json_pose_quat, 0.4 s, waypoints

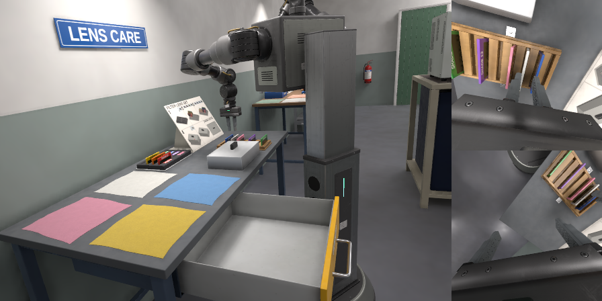R 463 -173 1125, 0 0 -100, 1 100 0, 110. L 483 91 944, 0 0 -100, 82 58 0, 22. Base. Camera -895 945 1288, 83 -48 -28, -52 -85 -10
{"right": {"position": [0.463, -0.173, 1.125], "rotation": [0.000, -0.004, -1.000, 0.002], "gripper": 0.110}, "left": {"position": [0.483, 0.091, 0.944], "rotation": [0.002, -0.460, -0.888, 0.001], "gripper": 0.022}, "base": [0.000, 0.000, 0.000]}

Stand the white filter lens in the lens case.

{"right": {"position": [0.463, -0.172, 1.125]}, "left": {"position": [0.483, 0.081, 0.885], "rotation": [0.000, -0.461, -0.887, 0.002]}}
